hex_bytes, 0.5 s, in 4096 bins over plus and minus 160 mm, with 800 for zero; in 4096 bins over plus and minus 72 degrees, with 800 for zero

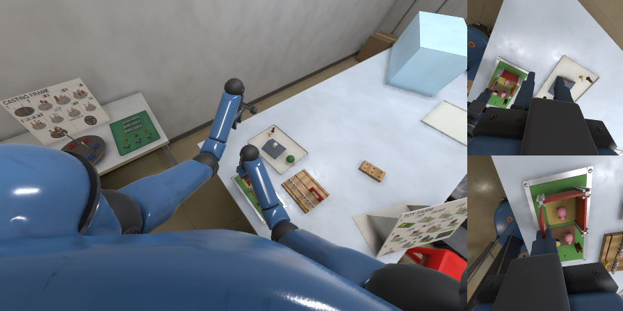R 65 751 336, 0 100 0, 83 0 55, 3. L 13 599 567, 5 99 11, 53 -12 84, 36. Base. Camera 893, 0 85 53, 100 0 0

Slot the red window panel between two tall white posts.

8088058688028107F2FFF8008008008008008009CD800800800
